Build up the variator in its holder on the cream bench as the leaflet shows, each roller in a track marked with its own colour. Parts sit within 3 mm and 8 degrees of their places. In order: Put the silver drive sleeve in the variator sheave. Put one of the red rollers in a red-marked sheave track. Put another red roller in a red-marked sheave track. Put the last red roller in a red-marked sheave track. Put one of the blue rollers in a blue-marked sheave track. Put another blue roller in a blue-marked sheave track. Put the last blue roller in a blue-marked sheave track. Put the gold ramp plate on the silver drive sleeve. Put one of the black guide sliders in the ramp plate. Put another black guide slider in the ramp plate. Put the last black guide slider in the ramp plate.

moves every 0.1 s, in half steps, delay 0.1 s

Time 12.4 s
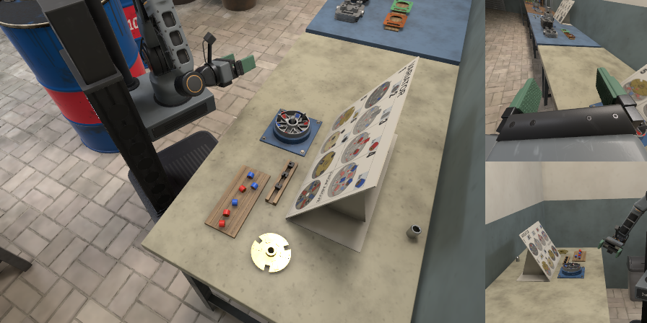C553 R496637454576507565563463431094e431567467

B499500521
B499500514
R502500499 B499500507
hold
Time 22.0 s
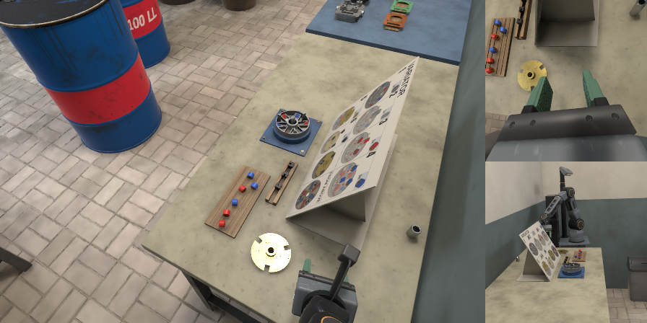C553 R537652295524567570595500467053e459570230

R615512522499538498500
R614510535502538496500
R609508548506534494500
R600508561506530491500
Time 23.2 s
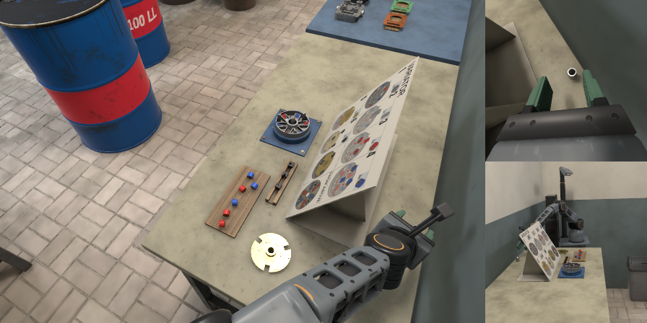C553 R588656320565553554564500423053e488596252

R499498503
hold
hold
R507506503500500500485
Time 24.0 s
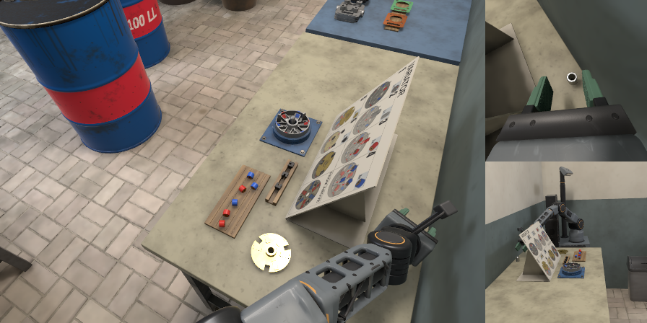C553 R591659322565553554564500423047e490599254

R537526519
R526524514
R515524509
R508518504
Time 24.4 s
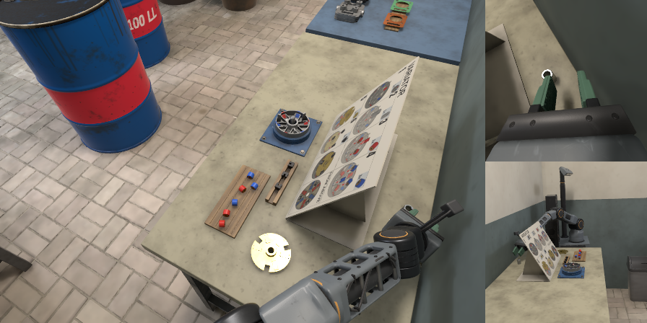C553 R598665325565553554564500423038e496609256

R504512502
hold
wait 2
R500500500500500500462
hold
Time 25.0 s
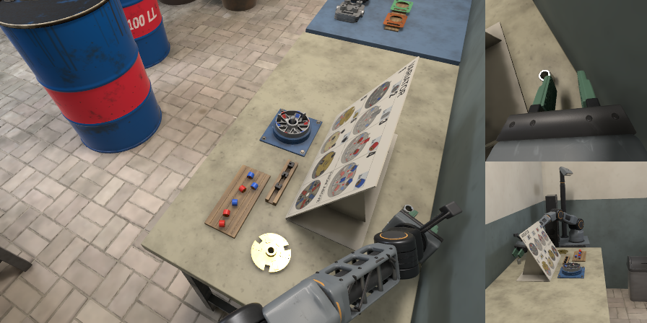C553 R598667326565553554564500423038e497612257

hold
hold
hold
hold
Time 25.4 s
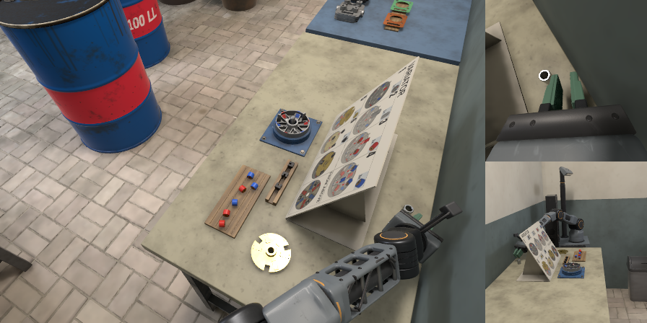C553 R598667326565553554564500423012e497612257

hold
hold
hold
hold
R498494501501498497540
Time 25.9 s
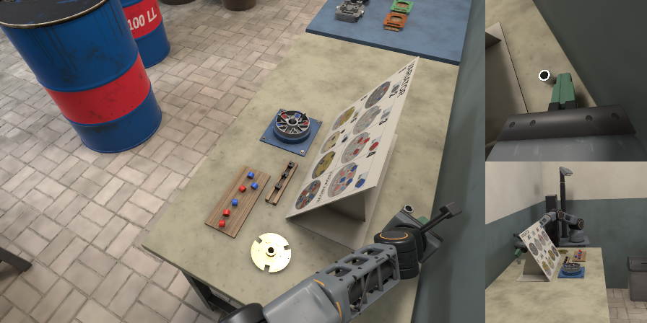C553 R598667326565553554564500423000e497612257

R498488504501496497540
R500482507502494499540
R500482514503490498540
R499484524504486495535
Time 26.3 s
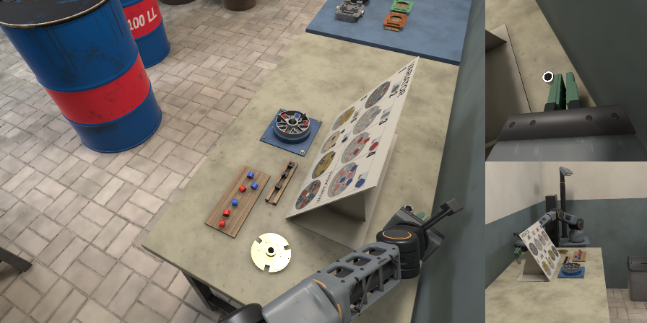C553 R598664327564552557566500425010e497612257

R498488537506482494500
R499494549507480493500
R498502552507478493500
R499510539507484496500
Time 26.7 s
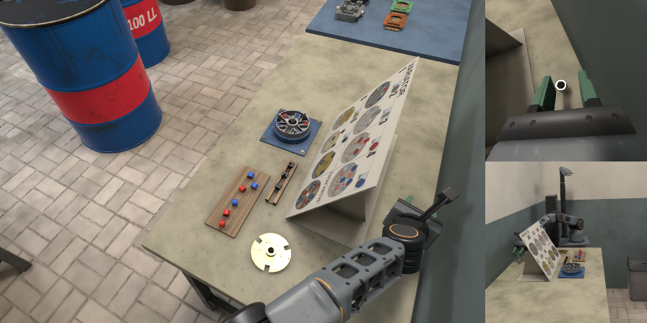C553 R598663336557546568577500436041e499619259

R499518520505492497500
R500518507
R501514502
R500508500500498500500
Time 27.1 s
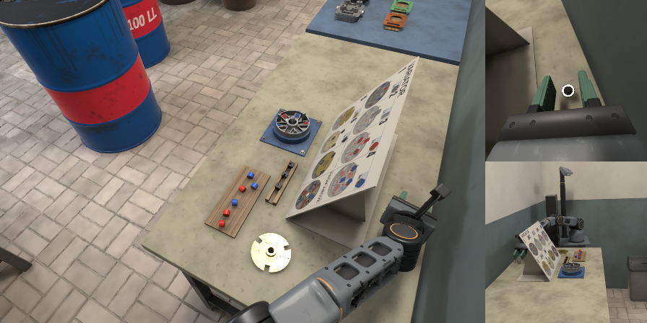C553 R598666339555544571579500439041e500623260

R500504500
R500500500500500500500
R500500500500502500460
hold
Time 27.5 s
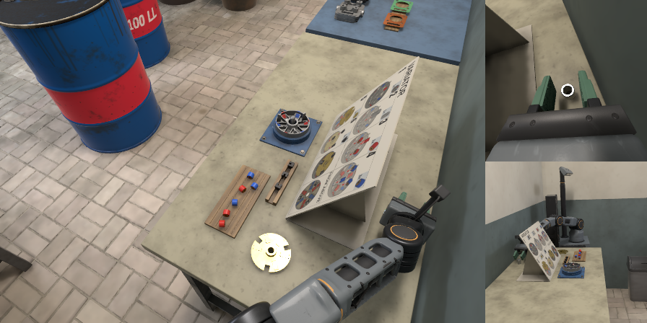C553 R598667339555544571580500439041e500624260

R500500500500500500500
hold
hold
hold
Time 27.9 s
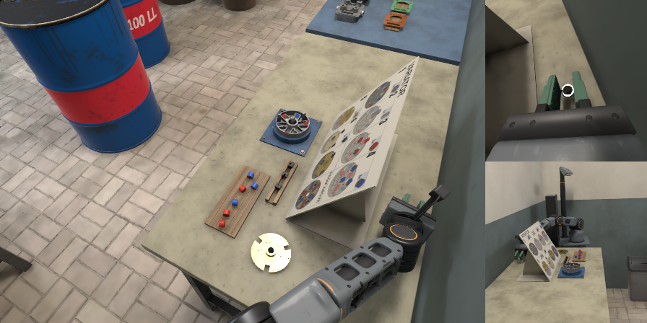C553 R598667339555544571579500439023e500624260

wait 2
R500492500
R500486500
R500476500
R499468498
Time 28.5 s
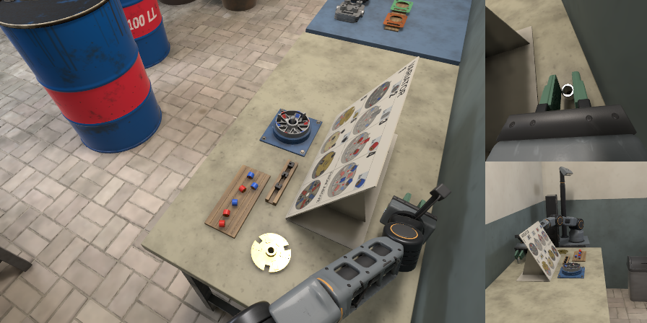C553 R598665339555544571579500439023e500623260

R492452491
R482440481
R462442458499500506500
R441456436495500511500
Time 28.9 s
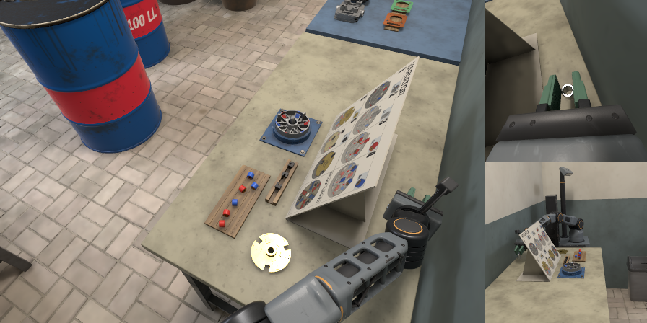C553 R596656337555544571579500439023e498615258

R425476423493500514500
R417492421494500516500
R409500431494500513500
R401500441495498511500
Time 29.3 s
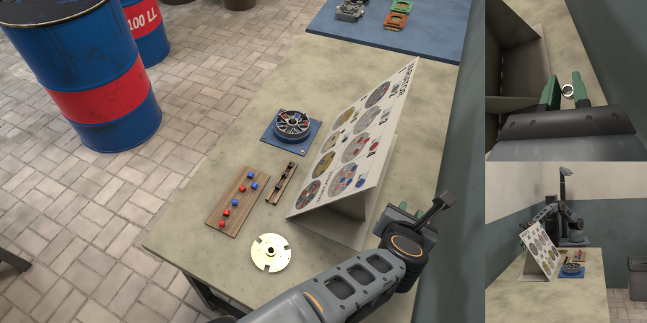C553 R582650323551550570579505439023e487593249

R394500455497494509500
R390500467498492508500
R386500480499490506500
R384500488500490500500
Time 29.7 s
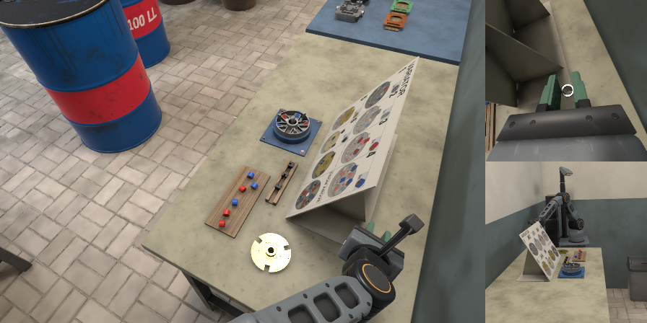C553 R561649313546555570580508441023e473579241

R385500497502488499500
R385498504501486497500
R386498516501482497500
R388498526502480496500
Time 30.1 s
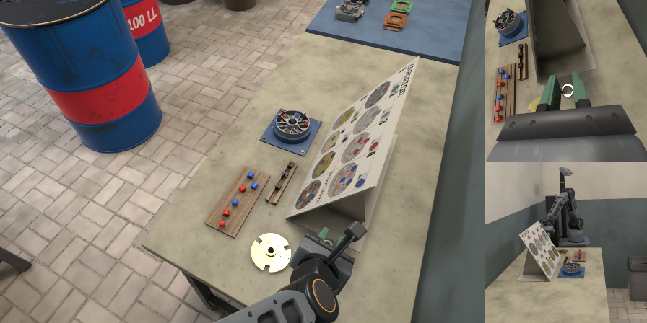C553 R537649311541554573585508447023e459571236

R392498540503478493500
R397498551503478491500
R405498563504476492500
R414498566503476493500
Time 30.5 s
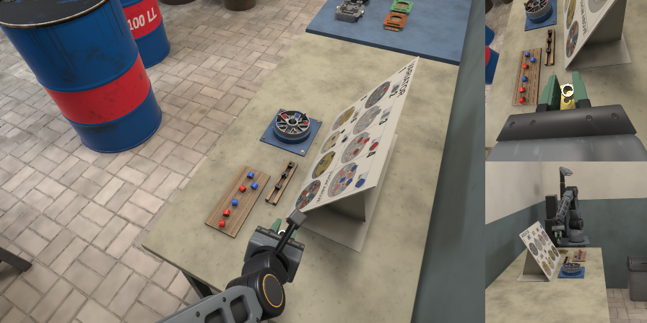C553 R515648319533551580591504460023e450568234

R430498561503478493500
R444498549504482495500
R461498535503488498500
R476498521502494499500
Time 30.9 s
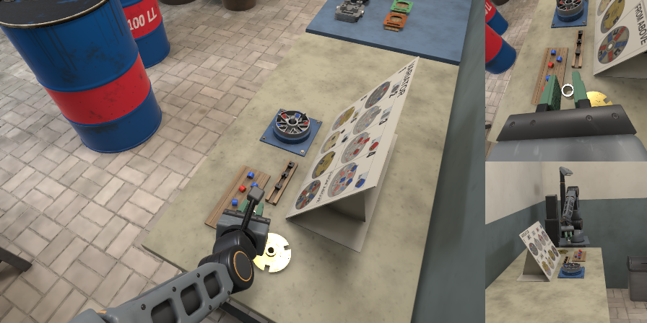C553 R499647331523548585597501474023e448569236

R489498509502496499500
hold
hold
R500500500
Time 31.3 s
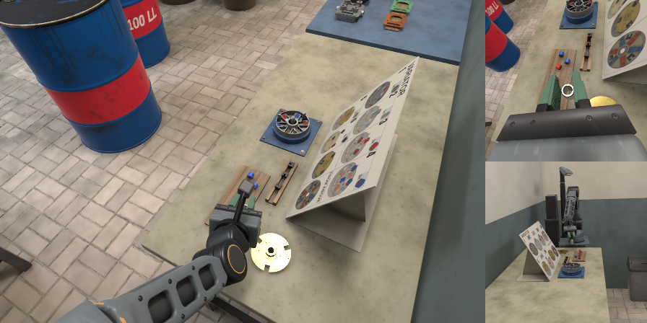C553 R496647334520547586597500477023e448569237

hold
B502500498
B505500495
B509500491
B513500487
